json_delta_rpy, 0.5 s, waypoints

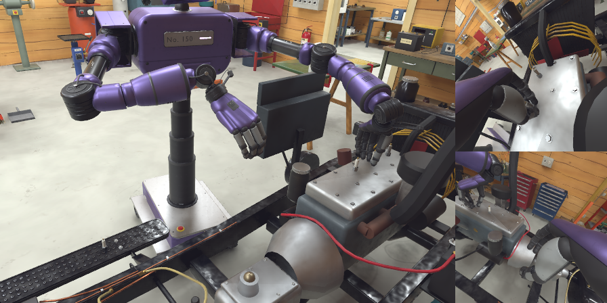R 714 34 1019, -6 30 -95, 96 27 3, 66, tips 26 36 218, 37 128 220, 7 128 219, -22 129 212, -48 132 191. L 865 648 892, 0 0 -100, 71 -70 0, 9, tips 26 -63 217, 37 -96 219, 7 -101 220, -22 -95 213, -48 -98 191. Camera 1799 -674 1677, -77 43 -47, 46 88 5

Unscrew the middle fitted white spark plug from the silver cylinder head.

{"right": {"position": {"x": -0.6, "y": -0.6, "z": 0.1}, "thumb": {"thumb_x": 0.0, "thumb_y": -0.6, "thumb_z": -0.3}, "index": {"index_x": -0.2, "index_y": -0.8, "index_z": 0.2}, "middle": {"middle_x": -0.3, "middle_y": -0.1, "middle_z": 0.3}, "little": {"little_x": 0.0, "little_y": 0.2, "little_z": 0.0}}, "left": {"position": {"x": 0.5, "y": -2.0, "z": -0.3}, "rotation": {"roll": -0.1, "pitch": -0.1, "yaw": -17.4}, "grip": 0.09, "thumb": {"thumb_x": -0.3, "thumb_y": 3.9, "thumb_z": 0.3}, "index": {"index_x": -0.2, "index_y": -4.1, "index_z": 0.3}, "middle": {"middle_x": -0.1, "middle_y": -4.2, "middle_z": 0.1}, "ring": {"ring_x": 0.0, "ring_y": -4.0, "ring_z": 0.0}, "little": {"little_x": 0.0, "little_y": -4.0, "little_z": 0.0}}}
